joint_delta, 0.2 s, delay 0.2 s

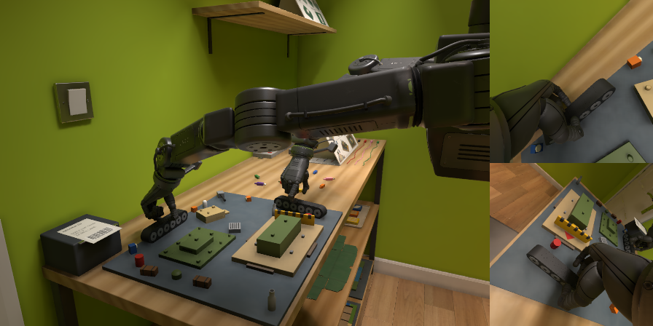R joints 96 44 -124 113 88 -37 -14, 425 -120 49, -4 -20 -98, 19 96 -21, 22, tips 13 15 90, 13 64 91, 5 36 62, -8 34 56, -18 33 50. L joints 82 11 -113 37 92 -47 32, 694 142 33, -21 1 -98, -98 1 21, 11, tips 14 -22 90, 14 -55 92, 5 -36 59, -8 -34 53, -17 -33 48. Torso joints 770. Base. Camera 142 760 411, 44 -85 -27, -89 -46 -2

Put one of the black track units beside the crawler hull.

R500500500501499500501499t501500500i500500500m500500500r500500500l500500501 L580641505776530521307489t500494498i501509496m500500496r500500498l500500497 B500500500
